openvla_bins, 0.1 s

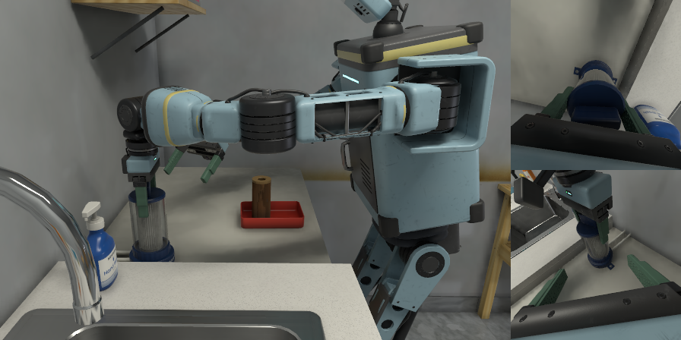R -173 7 1000, -42 79 -46, -85 -17 50, 110. L -245 77 906, -1 95 32, 5 32 -95, 80. Base. Camera 1369, 1 -95 -32

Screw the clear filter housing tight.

128 128 128 128 128 128 255 128 128 128 128 125 127 251 128 128 128
